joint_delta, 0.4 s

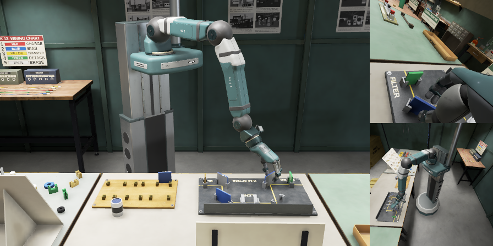R joints -9 83 83 -27 15, 640 120 54, 5 16 -99, 100 -4 5, 26, tips 15 27 124, 21 68 125, 4 67 125. Torso joints 862. Base. Camera 1389 -855 728, -75 56 -35, 60 80 -2

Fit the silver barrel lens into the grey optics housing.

R511415595483480542t500478500i500520500m500521500 B500500500
